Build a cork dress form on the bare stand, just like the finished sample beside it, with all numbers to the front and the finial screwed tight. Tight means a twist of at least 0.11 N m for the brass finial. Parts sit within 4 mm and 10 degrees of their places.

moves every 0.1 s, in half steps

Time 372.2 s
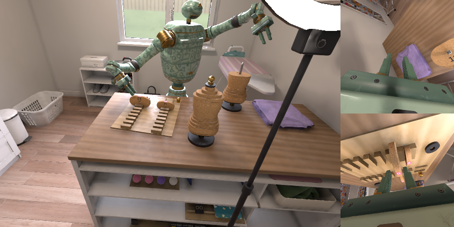C532 R443637524562578489518500598027e433610597 L645541525523570432459570559029e630522632

R527534495
R519522498
hold
hold
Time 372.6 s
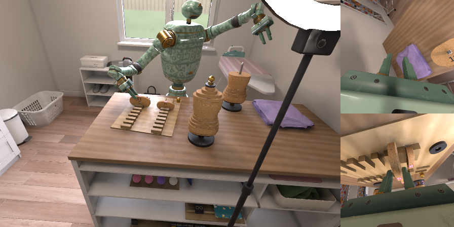C532 R446642524564576488518500598026e436613596 L645541525523570432459570559029e630522632

R499500502500500500482
hold
hold
R500500500
R500496500
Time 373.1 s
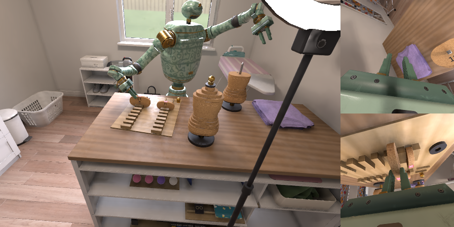C532 R446642524564576488518500598015e436613596 L645541525523570432459570559029e630522632

R500476500
R507452494e484480497
R529446469496500500500e493488477
R554452444488500501500e510502458
